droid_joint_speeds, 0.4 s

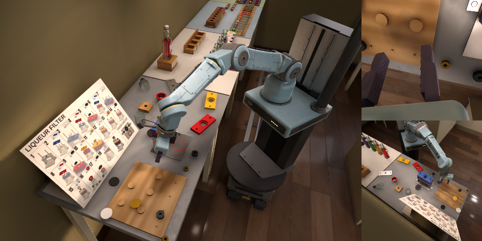R joints -1 62 21 49 -43 65 -144, 799 100 981, 29 0 -96, -53 -83 -16, 42. Torso joints 560. Base. Camera 1024 636 1689, -37 -62 -69, -87 50 1

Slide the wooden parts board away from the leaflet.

[0.03, 0.23, 0.17, -0.08, -0.22, -0.33, -1.05, 0.41, 0.000, 0.000, 0.000, 0.000]
